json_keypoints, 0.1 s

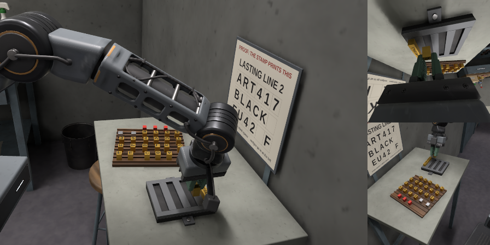R 608 29 937, -9 38 -92, -97 -25 0, 15. Camera 512 -533 1369, 9 89 -45, 99 -6 8
{"arm": {"points": [619.2, -17.3, 1047.2, 624.9, 33.0, 936.9, 591.2, 24.4, 936.8]}}

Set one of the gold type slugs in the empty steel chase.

{"arm": {"points": [618.8, -17.7, 1043.4, 617.5, 30.7, 933.1, 598.0, 25.8, 933.0]}}
